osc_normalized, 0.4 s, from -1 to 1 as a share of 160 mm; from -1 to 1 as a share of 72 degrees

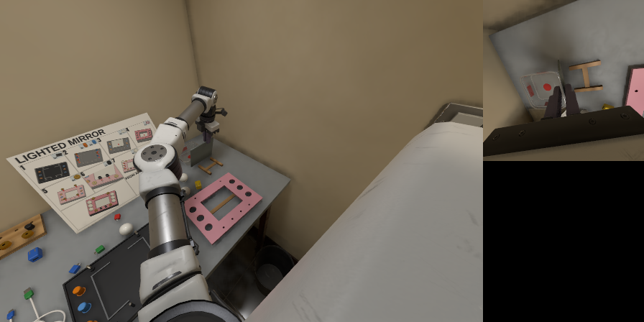R 874 -339 131, 21 4 -98, -96 -19 -21, 9. Base. Head -38 40. Camera 237 -52 574, 60 -47 -65, -62 -79 0

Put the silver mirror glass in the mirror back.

[-0.009, 0.090, -0.054, 0.000, 0.000, 0.000, 0.83, 0.000, 0.000, 0.000, 0.000, 0.000]
